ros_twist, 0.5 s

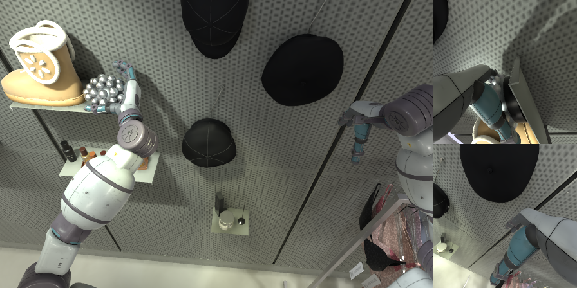R 492 -212 1877, 2 0 -100, 100 0 2, 119, tips 21 -14 152, 30 130 154, 6 130 155. L 595 530 1920, 40 92 -4, -88 37 -31, 119, tips 21 22 147, 30 -138 149, 6 -138 150. Camera -87 141 2473, 66 4 -75, 8 -100 2

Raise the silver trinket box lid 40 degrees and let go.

right_twist: {linear: {x: 0.000, y: 0.000, z: 0.000}, angular: {x: 0.00, y: 0.00, z: 0.00}}
right_gripper: {position: 0.119}
right_thumb: {thumb_x: 0.000, thumb_y: 0.000, thumb_z: 0.000}
right_index: {index_x: 0.000, index_y: 0.000, index_z: 0.000}
right_middle: {middle_x: 0.000, middle_y: 0.000, middle_z: 0.000}
left_twist: {linear: {x: -0.013, y: -0.007, z: -0.002}, angular: {x: 0.00, y: 0.00, z: -0.08}}
left_gripper: {position: 0.119}
left_thumb: {thumb_x: 0.000, thumb_y: -0.016, thumb_z: 0.005}
left_index: {index_x: 0.000, index_y: 0.008, index_z: 0.003}
left_middle: {middle_x: 0.000, middle_y: 0.006, middle_z: 0.002}
